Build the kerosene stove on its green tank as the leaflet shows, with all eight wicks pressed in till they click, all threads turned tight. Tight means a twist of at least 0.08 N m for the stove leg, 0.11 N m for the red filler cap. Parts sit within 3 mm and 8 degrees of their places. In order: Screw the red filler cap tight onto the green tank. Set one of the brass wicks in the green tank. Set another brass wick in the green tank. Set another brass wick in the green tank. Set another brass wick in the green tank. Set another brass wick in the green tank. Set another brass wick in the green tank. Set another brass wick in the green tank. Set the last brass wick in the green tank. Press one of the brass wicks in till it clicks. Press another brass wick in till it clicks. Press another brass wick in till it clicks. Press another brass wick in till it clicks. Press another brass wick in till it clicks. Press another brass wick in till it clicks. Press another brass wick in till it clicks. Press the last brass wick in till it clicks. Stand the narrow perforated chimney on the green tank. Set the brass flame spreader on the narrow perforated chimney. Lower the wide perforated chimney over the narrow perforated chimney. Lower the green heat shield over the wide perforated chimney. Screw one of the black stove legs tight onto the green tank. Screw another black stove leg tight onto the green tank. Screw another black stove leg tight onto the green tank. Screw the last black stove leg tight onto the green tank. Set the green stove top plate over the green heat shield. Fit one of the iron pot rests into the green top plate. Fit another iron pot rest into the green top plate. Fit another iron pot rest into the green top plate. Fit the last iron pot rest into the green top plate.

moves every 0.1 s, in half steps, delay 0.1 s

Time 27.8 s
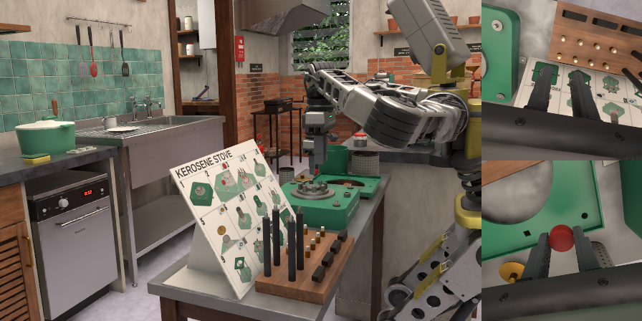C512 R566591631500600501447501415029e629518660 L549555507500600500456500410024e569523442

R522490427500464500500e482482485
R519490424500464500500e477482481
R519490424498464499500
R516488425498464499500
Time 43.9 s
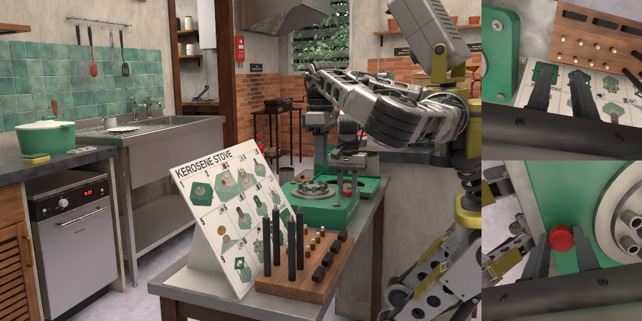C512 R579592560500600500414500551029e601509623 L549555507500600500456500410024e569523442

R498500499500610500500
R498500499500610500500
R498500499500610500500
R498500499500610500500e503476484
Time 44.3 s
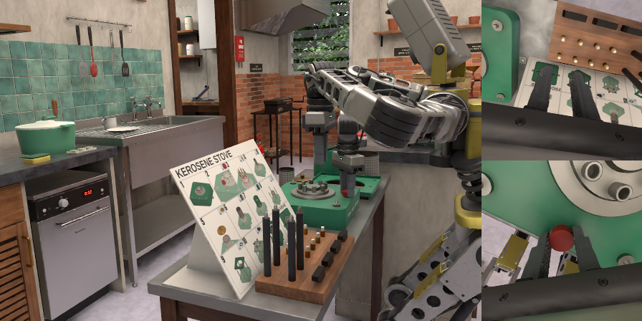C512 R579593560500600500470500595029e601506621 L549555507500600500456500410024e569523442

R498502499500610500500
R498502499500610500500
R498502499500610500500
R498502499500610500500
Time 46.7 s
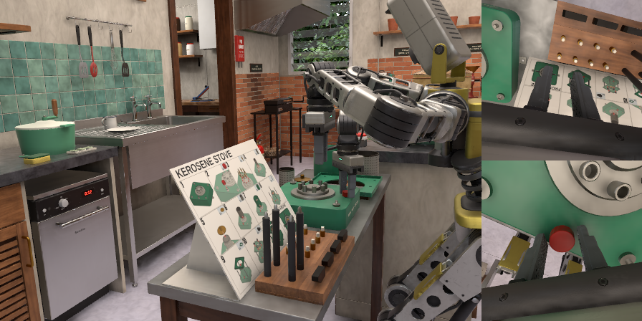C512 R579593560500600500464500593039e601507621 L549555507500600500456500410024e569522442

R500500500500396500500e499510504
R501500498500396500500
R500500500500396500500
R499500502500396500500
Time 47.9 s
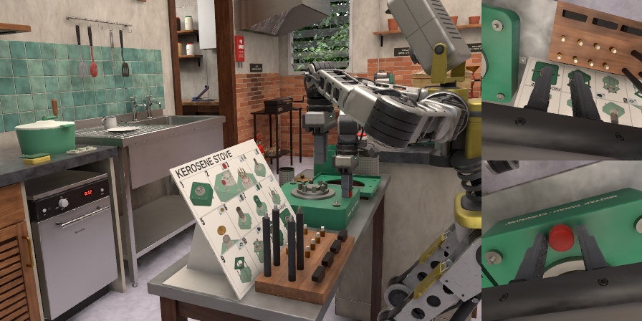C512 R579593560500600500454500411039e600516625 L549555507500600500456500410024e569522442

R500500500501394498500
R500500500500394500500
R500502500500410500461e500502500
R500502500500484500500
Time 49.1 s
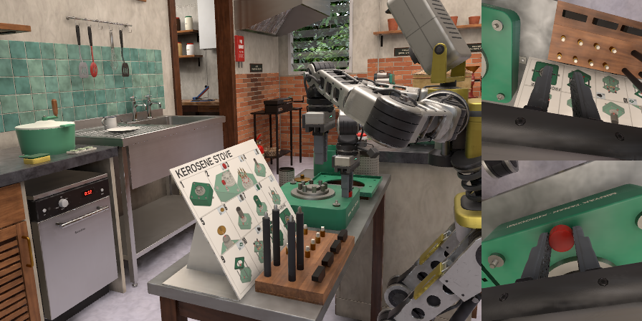C512 R579593560500600500441500419029e600515625 L549555507500600500456500410024e569522442

R501500498500604500500
R501500498500604500500
R499500497500604500500
R499500497500604500500
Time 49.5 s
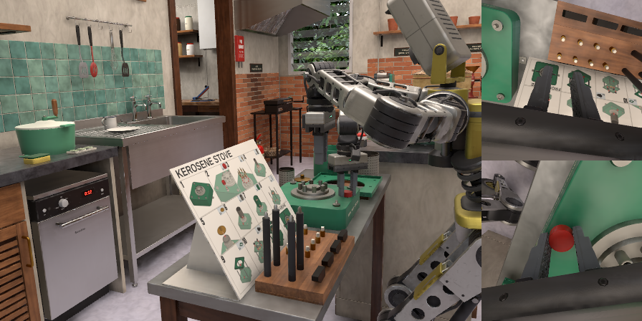C512 R579593560500600500401500486029e600512624 L549555507500600500456500410024e569523442

R499500497500604500500
R499500497500604500500e501482492
R499500497500604500500
R498500499500604500500
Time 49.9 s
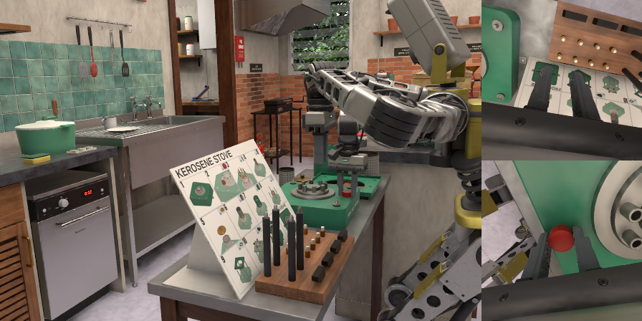C512 R579593560500600500420500560029e601510623 L549555507500600500456500410024e569522442

R498500499500604500500
R498500499500604500500
R498500499500606500500e503478486
R498500499500606500500
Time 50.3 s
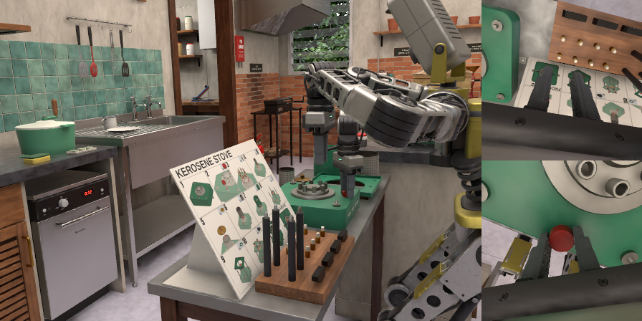C512 R579593560500600500487500599029e601506621 L549555507500600500456500410024e569522442

R498500499500604500500
R498500499500606500500
R503500499500608500500
R501500498500606500500
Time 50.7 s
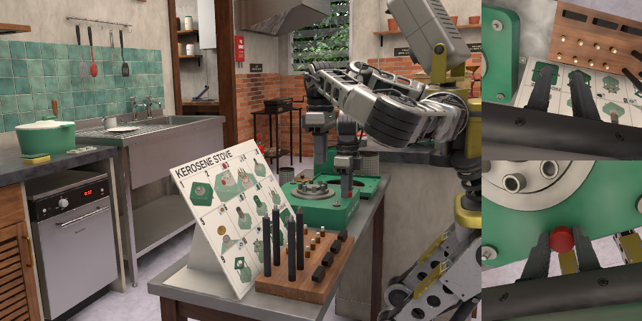C512 R578593560500600500561500579030e602502618 L548555507500600500456500410024e569522442

R501500498500606500500
R500500500500608500500
R499500502503602499500e508470473
R500500500500564500500
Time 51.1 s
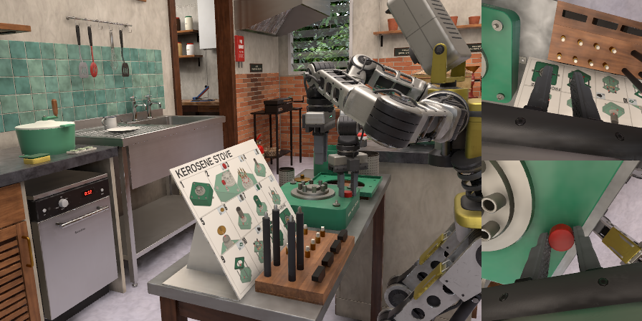C512 R579593560500600500599500512030e603497614 L549555507500600500456500410024e569522442

hold
hold
hold
R499500502500502500510 L503528497500506500500
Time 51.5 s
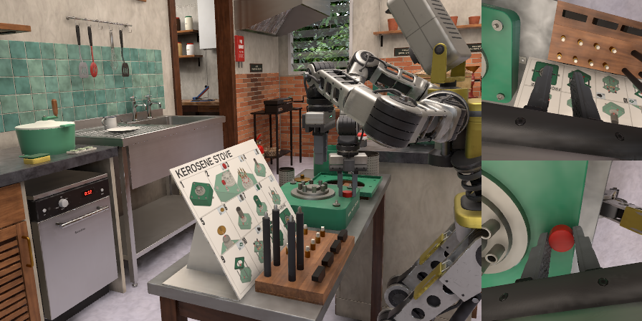C512 R579593560500600500599500485029e603494611 L549555507500600500456500410024e569522442

R499496502 L505558493500512500500
R500482500 L505582493500518500500
R499466502 L503596497500520500500
R489446519 L501602498500520500500
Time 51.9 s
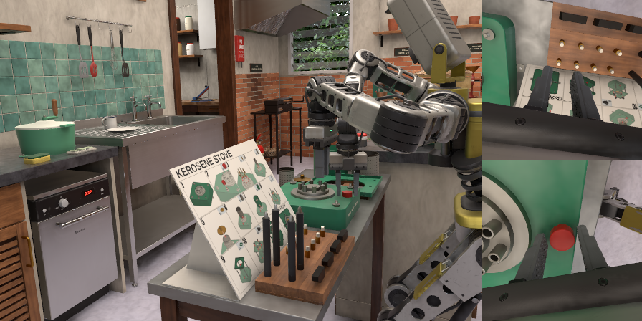C512 R579591560500600500599500484039e604493612 L549566506500600500448500414024e572525439

R476434543500500500540 L500602500500522500500
R465442568500500500540 L500600500502522501500
R455462586501500498514 L500598500502520501500
R449480594 L500584500499512502500
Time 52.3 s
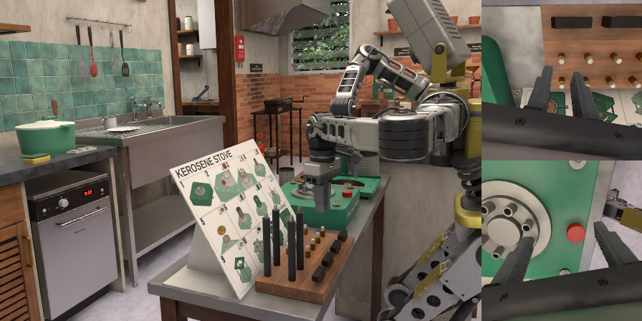C512 R575580567499600500599500484079e610489621 L549586506501600500437500423024e573529438

R448490598 L500566500
R448494598 L500536500
R449498596
R449500596 L500500500
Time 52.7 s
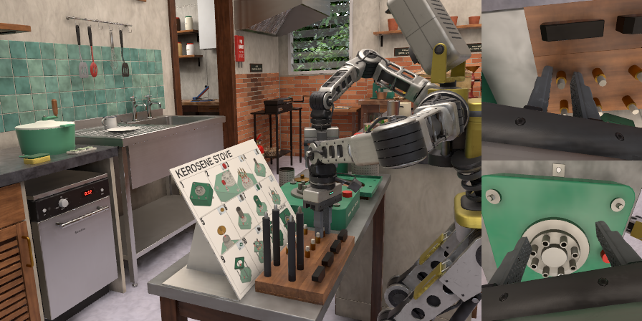C512 R563576591501600500599499484083e613493633 L549603506500600500431500428024e572532439

R448502598
R448502598
R449502596
R449506596
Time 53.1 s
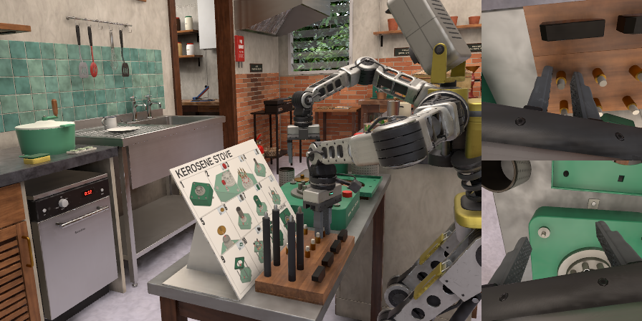C512 R551576612501600500599499484083e614499640 L549603506500600500431500428024e572532439

R451510591
R462514571
R472518547
R485512524
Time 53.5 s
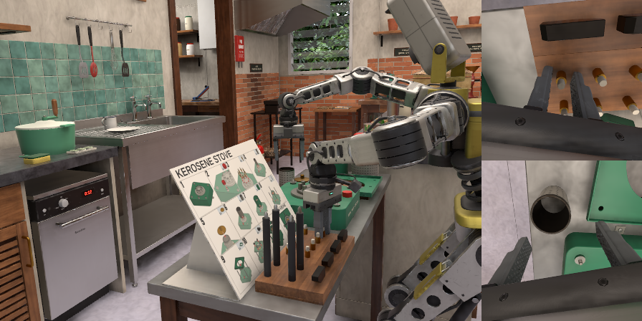C512 R542577630501600500599499484083e611508640 L549603506500600500431500428024e572532439

hold
hold
hold
hold
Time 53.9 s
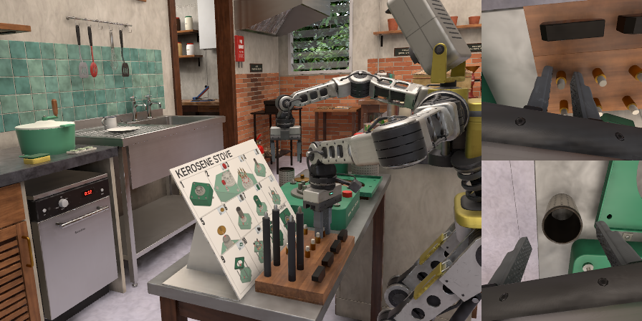C512 R539579635500600500599500484083e610510640 L549603506500600500431500428024e572532439

hold
L500500500500500500476
hold
L500500500
hold
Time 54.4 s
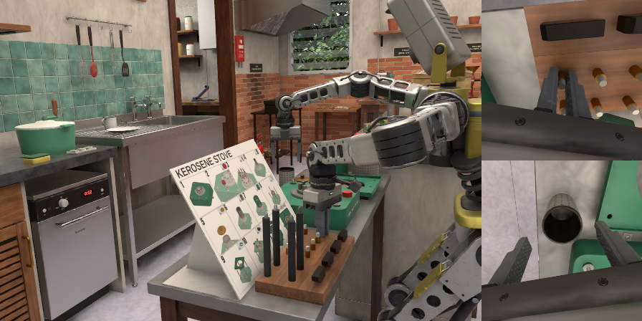C512 R539579635500600500599500484083e610510640 L549603506500600500431500428011e572532439

L500490500
L500472500
L500454513
L502444537
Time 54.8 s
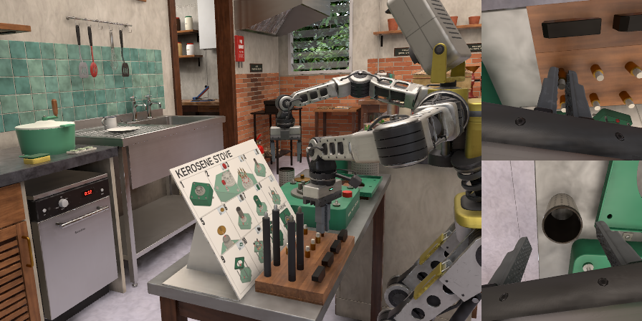C512 R539579635500600500599500484083e610510640 L549600506500600500431500428011e572532439

L504444561e452486540
L506450579e436484560
L506458591e433486574
L506464596e436488583
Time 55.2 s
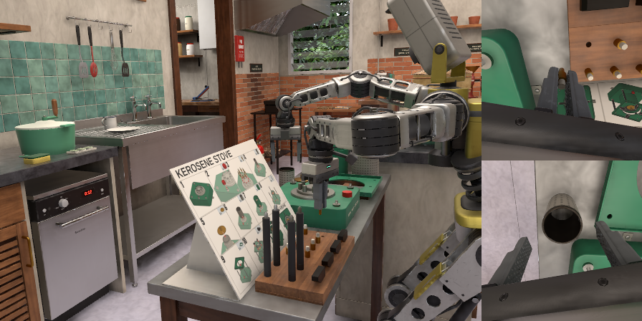C512 R540579635500600500599500484083e610510640 L550587521500600500431499428011e563529447

L506468596e443488588
L506470598e451486591
L506472598e459486598
L507472598e468484597
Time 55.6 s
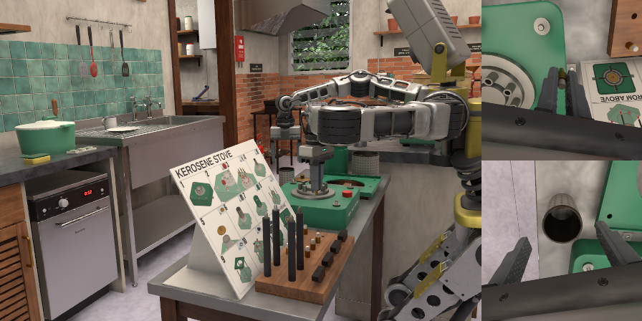C512 R539579635500600500599500484083e610510640 L552580542500600499431499428011e550526468

L507474598e476486598
L507476598e484484598
L506480598e492484595
L505484599
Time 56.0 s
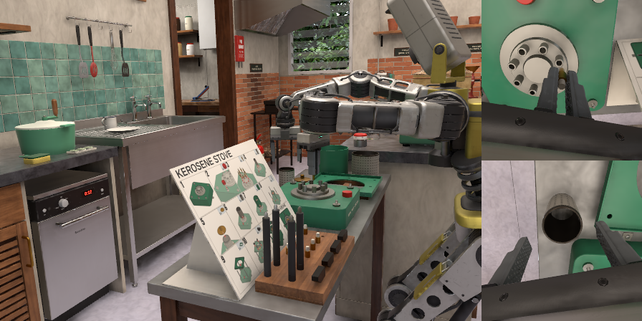C512 R539579635500600500599500484083e610510640 L553575561500600499431499428011e545523490

L506498589
L506516568
L502524541
L500522517
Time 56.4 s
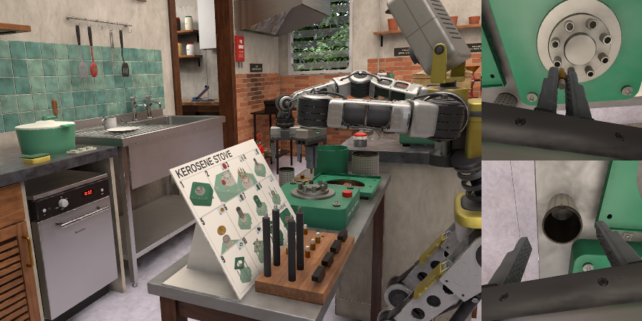C512 R539579635500600500599500484083e610510640 L555575581500600499431499427011e545522509

L499516502
hold
hold
hold
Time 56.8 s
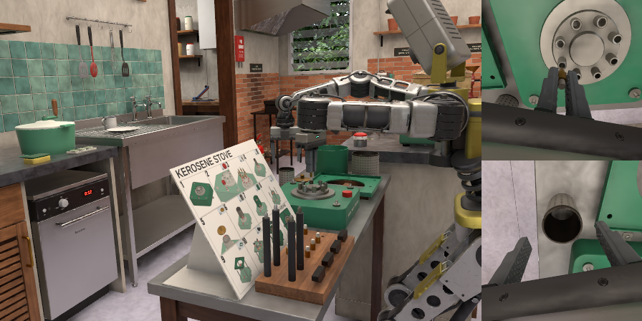C512 R539579635500600500599500484083e610510640 L555578582500600500431500428011e545524511

L501506498
L501512498
L503516499
L500518500
L500520500
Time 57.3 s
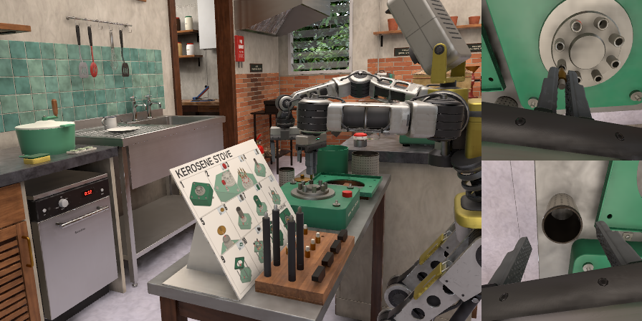C512 R539579635500600500599500484083e610510640 L555580582500600500431500428011e545525511

L500520500
hold
L500502500
L500500500
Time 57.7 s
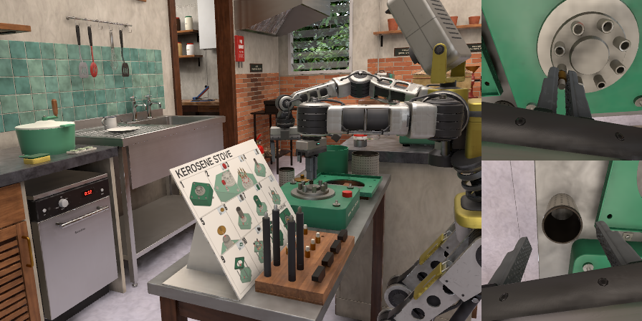C512 R539579635500600500599500484083e610510640 L555584582500600500431500428011e545527511

hold
L500500500500500500510
L500500500501500498507
hold
L500500500500500500500
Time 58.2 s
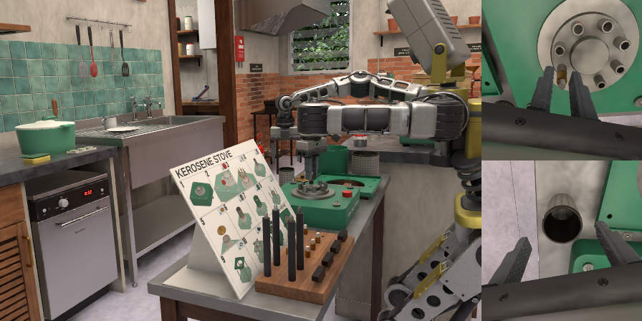C512 R539579635500600500599500484083e610510640 L555584582500600500431500428021e545527511

L500496500
L500472500
L499450496
L494452475e498472476
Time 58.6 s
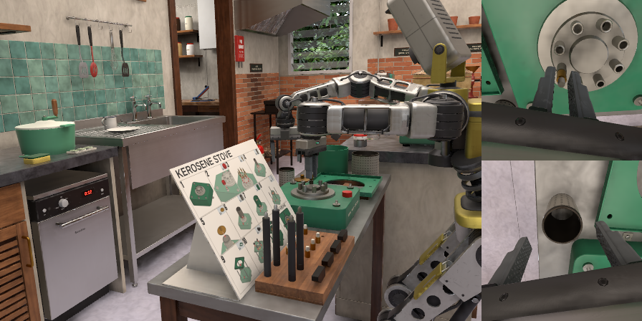C512 R539579635500600500599500484083e610510640 L555582582500600500431500428018e545526510

L488468449500500500506e495476447
L481492421
L479510403
L478522396
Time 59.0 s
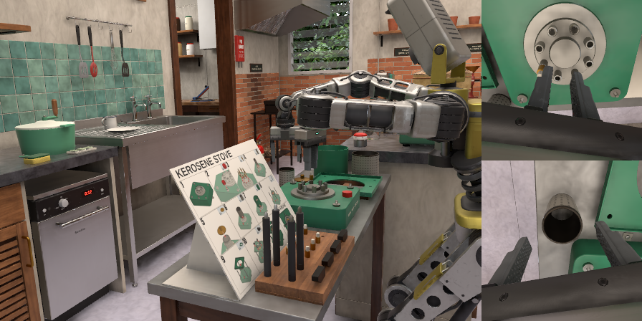C512 R540579635500600500599500484083e610510640 L552575571500600500431500428024e544522500

L478528396
L478532396
L478534396
L477532398e538508405
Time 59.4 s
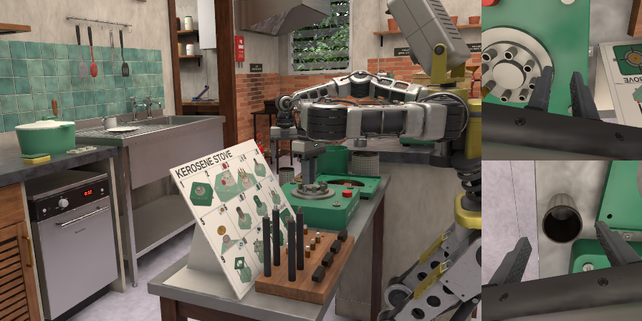C512 R539579635500600500599500484083e610510640 L547580548500600500431500427024e547526476

L476534400
L476536400
L478540401
L482542415
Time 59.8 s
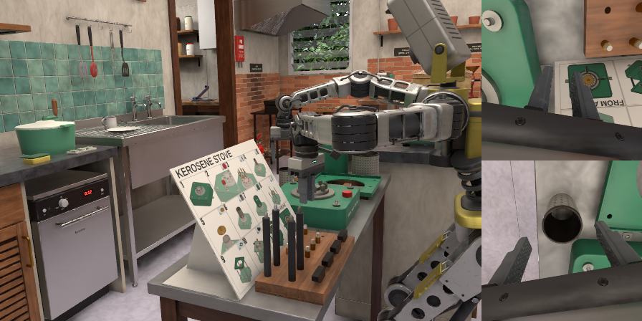C512 R539579635500600500599500484083e610510640 L543587529500600500431501428024e557529455

L486544433
L490552462
L496558488
L500538500
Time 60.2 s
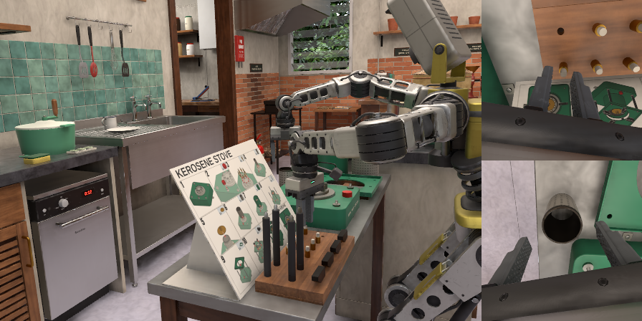C512 R540579635500600500599500484083e610510640 L539598511500600500431500428024e565532445

hold
hold
hold
L500500500500500500476
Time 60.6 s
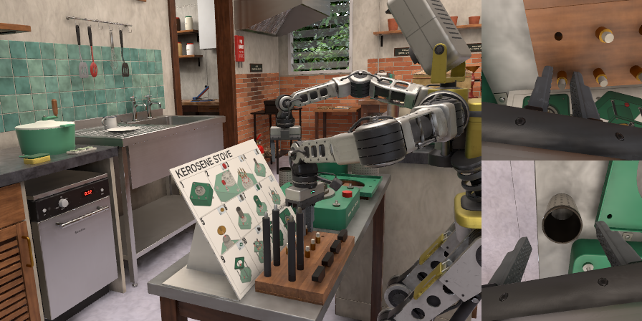C512 R539579635500600500599500484083e610510640 L539603511500600500431500428024e565533446

hold
hold
hold
L500496500
L500480500
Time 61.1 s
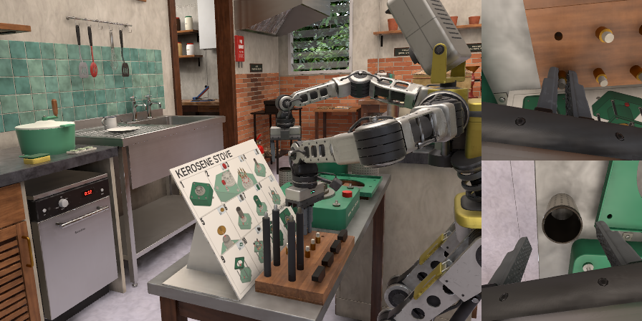C512 R539579635500600500599500484083e610510640 L539603511500600500431500428011e565533446

L501462504
L508446526500498500500
Re502500501 L518438551e473482529
L524442575500496500500e457480548
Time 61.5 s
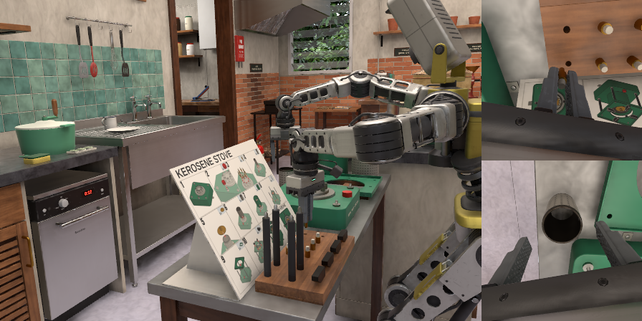C512 R539579635500600500599500484083e610510640 L540596513500600500432500427011e564531446

L528452589500496500500
L532460594500496500500
L533464597500496500500
L533464599500496500500
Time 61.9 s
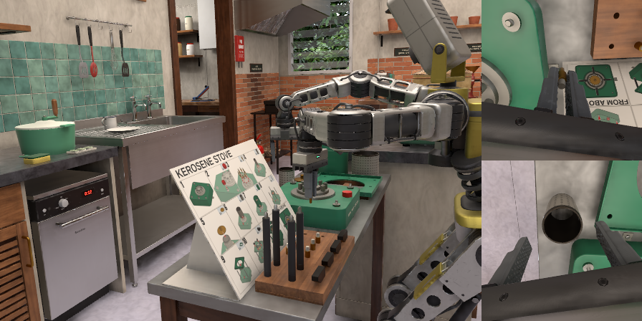C512 R539579635500600500599500484083e610510640 L546584532500600500434500425011e554528460

L532468601501496498500e464478602
L532470601503496499500
L535472599502496501500
L535476599500496500500
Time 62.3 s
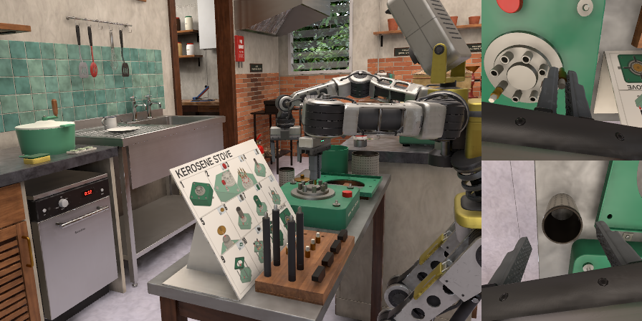C512 R539579635500600500599500484083e610510640 L553577554500600500436500423011e546524482

L533486599500496500500
L528504582
L519520560502498501500e506502561
L510524531
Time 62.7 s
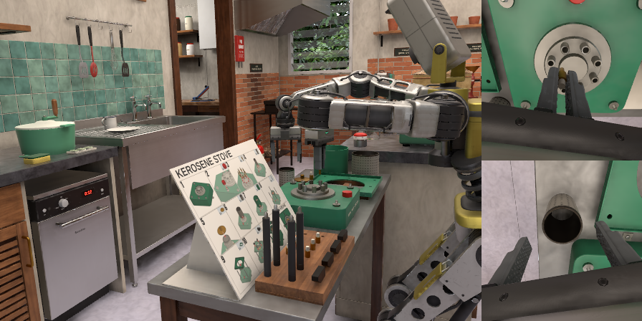C512 R540579635500600500599500484083e610510640 L561575576500600499438500421011e545522505

L503518510
L500512500
hold
hold
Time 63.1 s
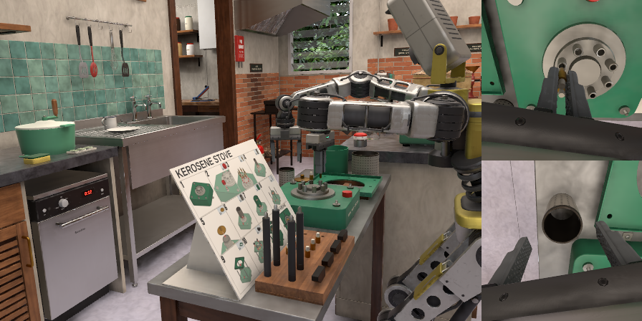C512 R539579635500600500599500484083e610510640 L562578579500600500439500421011e545523509

hold
L500506500
L500512500
L500516500
L500518500
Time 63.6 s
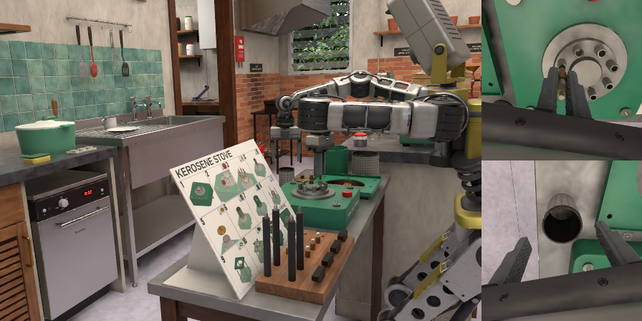C512 R539579635500600500599500484083e610510640 L562580579500600500439500421011e545524509

L500520500
L500518500
L500510500
hold
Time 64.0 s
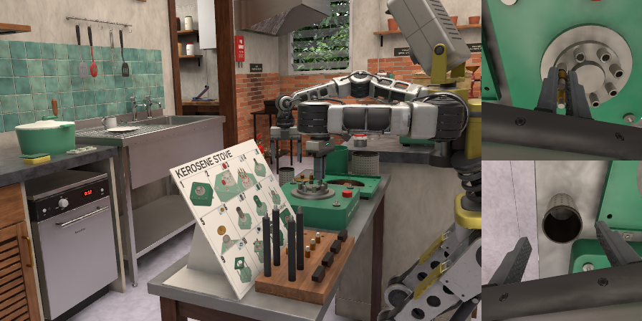C512 R539579635500600500599500484083e610510640 L562584579500600500439500421011e545526509

hold
L500502500500500500510
L500502500500500500507
L500500500
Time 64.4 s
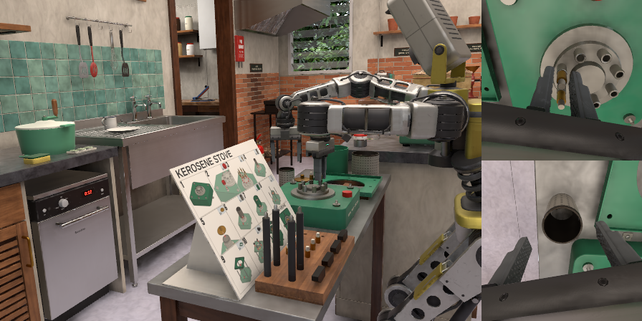C512 R539579635500600500599500484083e610510640 L562584579500600500439500421021e545526509

hold
L500484500
L500460500
L497450486500498500500
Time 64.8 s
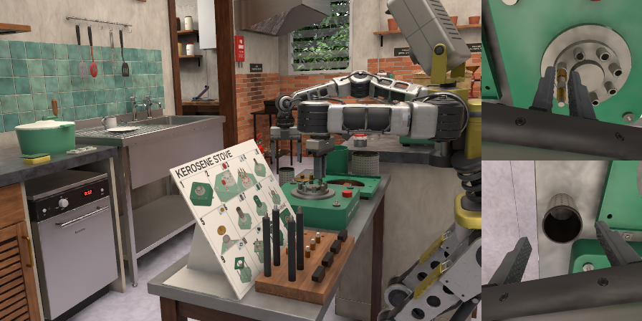C512 R539579635500600500599500484083e610510640 L562582579500600500439500421018e545526509

L491458461500492500500
L487476434500488500506
L483496411500484500500e499494408
L479512399500482500500
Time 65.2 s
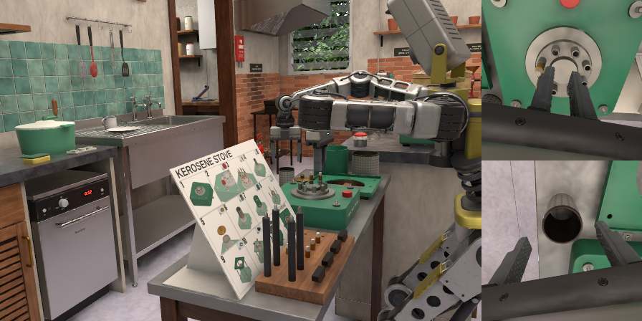C512 R539579635500600500599500484083e610510640 L559574568500600500444500417024e544522500

L478520395498482499500
L478526395498482499500
L479528397500484500500
L479528397500484500500
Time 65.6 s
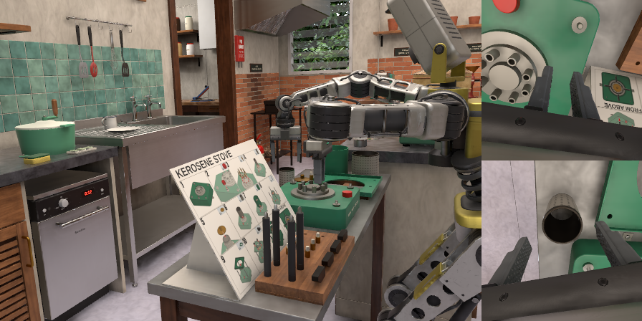C512 R539579635500600500599500484083e610510640 L554579545500600500456500410024e547524476

L479528397498482499500
L479528397498482499500
L479528397498484499500
L479530397500482500500
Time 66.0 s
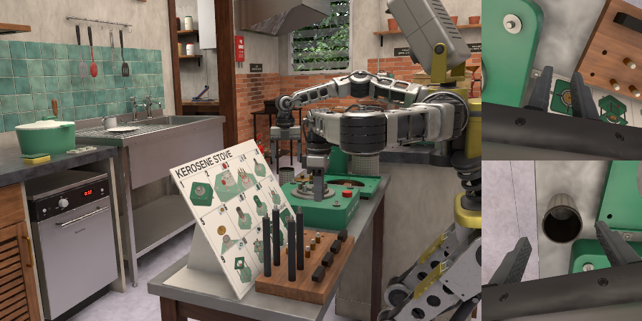C512 R539579635500600500599500484083e610510640 L551584525500600500467500406024e559528453

L479532399500482500500
L480536406498484499500
L483540422498486499500
L489546447499490502500
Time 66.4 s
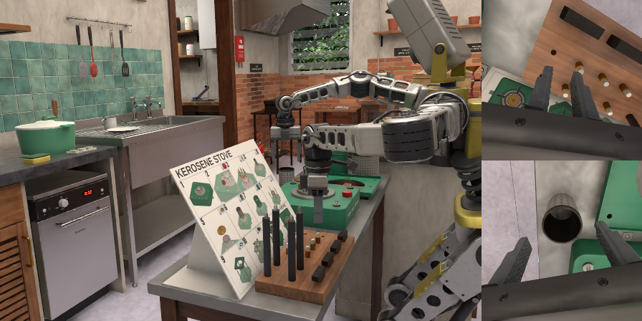C512 R539579635500600500599500484083e610510640 L546593501501600500481500402024e575530437

L495556477
L499548496500498500500
L499524502
hold
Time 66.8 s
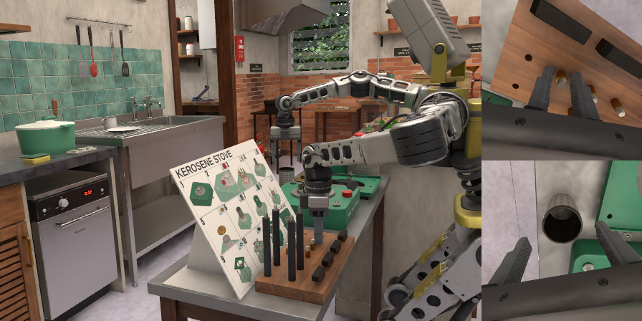C512 R539579635500600500599500484083e610510640 L545603496500600500484500401024e579530434

hold
L500498500500500500476
hold
hold
